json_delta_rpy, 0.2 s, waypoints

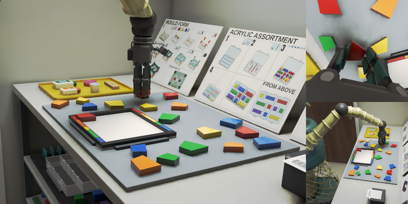R 843 65 921, 1 0 -100, -75 -66 0, 42. Base. Camera -28 -915 1236, 66 70 -27, 73 -68 3

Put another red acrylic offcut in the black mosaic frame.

{"arm": {"position": {"x": -39.9, "y": -11.4, "z": 18.5}, "rotation": {"roll": -0.1, "pitch": 0.2, "yaw": 6.6}, "grip": 0.29}, "base": {"forward": 0.1, "left": 0.0, "turn_left": 0.0}}
